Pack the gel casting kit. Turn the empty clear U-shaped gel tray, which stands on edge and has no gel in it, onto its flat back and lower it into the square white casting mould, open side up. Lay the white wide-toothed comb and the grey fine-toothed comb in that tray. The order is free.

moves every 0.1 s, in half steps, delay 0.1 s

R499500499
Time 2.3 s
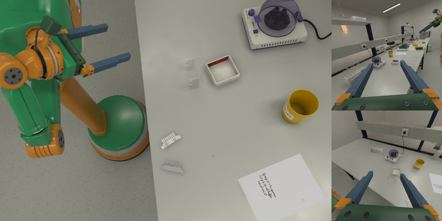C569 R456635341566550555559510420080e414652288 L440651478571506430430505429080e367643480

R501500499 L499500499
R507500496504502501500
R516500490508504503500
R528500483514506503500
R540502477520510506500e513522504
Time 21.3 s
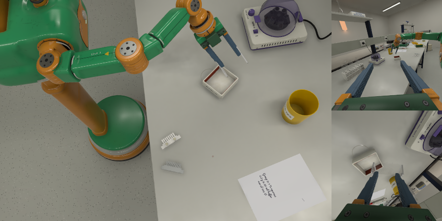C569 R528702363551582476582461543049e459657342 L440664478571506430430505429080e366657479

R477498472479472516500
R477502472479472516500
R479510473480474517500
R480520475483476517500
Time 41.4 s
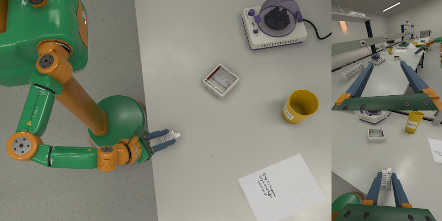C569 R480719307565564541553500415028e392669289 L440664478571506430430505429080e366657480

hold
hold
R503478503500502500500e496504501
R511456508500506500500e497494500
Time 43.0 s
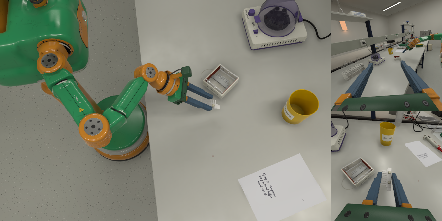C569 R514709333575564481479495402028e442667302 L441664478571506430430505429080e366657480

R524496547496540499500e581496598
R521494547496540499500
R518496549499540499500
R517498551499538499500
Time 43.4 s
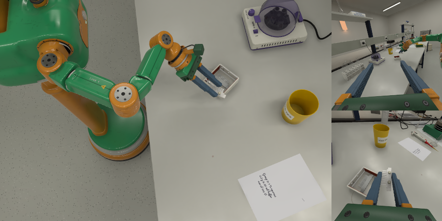C569 R519709343566563458451493413028e457667323 L440664478571506430430505429080e366657479

R518500549497538500500e527492623
R518502547497536500500
R511514534499524499500
R504532518501512499500
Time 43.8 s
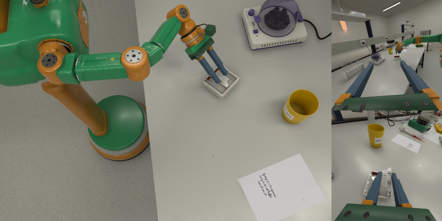C569 R522709352553563443432491427028e460666343 L440664478571506430430505429080e366657479

R500528503
hold
hold
hold
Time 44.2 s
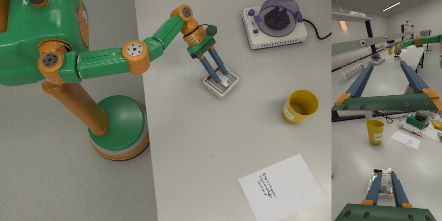C569 R523714354552563442430492429028e459669350 L440664478571506430430505429080e366657479

R500514503501502501500
R500526503504502501500
R499530501
R499526499
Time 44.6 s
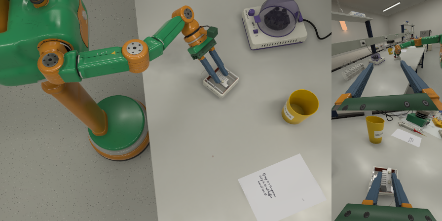C569 R523717355551564442429492430028e459671351 L440664478571506430430505429080e366657479

R499524499
R497520497
R497516497
R497508497500500500510
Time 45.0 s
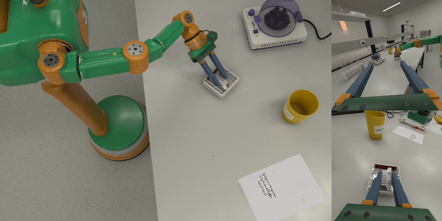C569 R523722354551564442429492430028e458673352 L440664478571506430430505429080e366657479

R497504497
hold
hold
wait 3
R499500499500500500493
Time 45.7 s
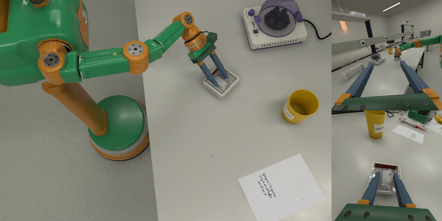C569 R523723354551564442429492430038e458674353 L440664478571506430430505429080e366657479

hold
hold
hold
hold
R497498497
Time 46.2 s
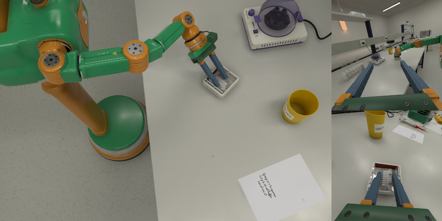C569 R523723355551564442429492430031e458674353 L440664478571506430430505429080e366657479

R497494497
R496476499
R494454500500500500511
R487432507
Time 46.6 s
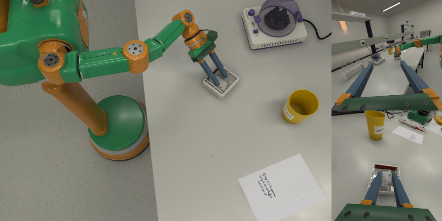C569 R523718355551564442430492429034e459672352 L440664478571506430430505429080e366657479

R479422518500502500533
R466422534
R458426542500500500517e496450524
R459440538e494452525
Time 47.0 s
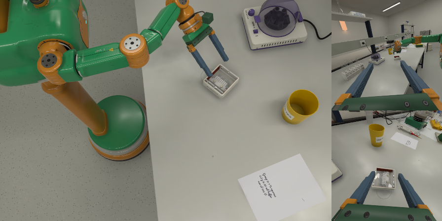C569 R518704361551564443429492430078e459665352 L440664478571506430430505429080e366657479

R469458525e493462521
R483478511500502500500
hold
hold
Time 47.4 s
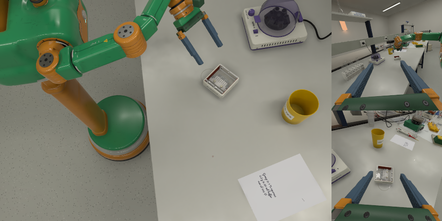C569 R513696366551564442429492430080e458657356 L440664478571506430430505429080e366657479

R497500497
hold
hold
hold
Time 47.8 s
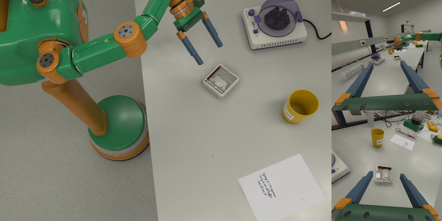C569 R513696366550564442429492430080e458657356 L440664478571506430430505429080e366657479

hold
hold
hold
hold
